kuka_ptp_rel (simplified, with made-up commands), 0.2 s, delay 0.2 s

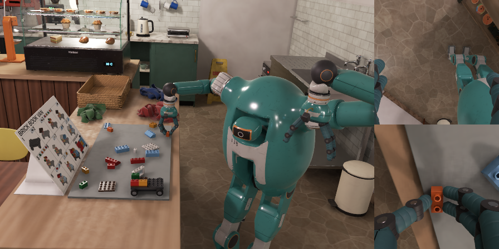R joints -50 46 51 132 73 -95 48, 75 -525 36, 1 1 -100, 59 -81 0, 12, tips 0 -14 146, 12 16 146, -12 14 147. L joints 106 101 -60 124 -54 107 -37, 286 319 340, 0 0 -100, 0 -100 0, 126, tips 0 75 145, 12 -74 147, -12 -74 147. Torso joints 481. Base. Camera 1262 703 807, -68 -62 -39, -69 72 5

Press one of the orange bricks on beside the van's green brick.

R: PTP_REL {A1 -0.06, A2 0.63, A3 1.29, A4 0.53, A5 1.24, A6 -0.90, A7 0.77}
R: GRIP(0.0)
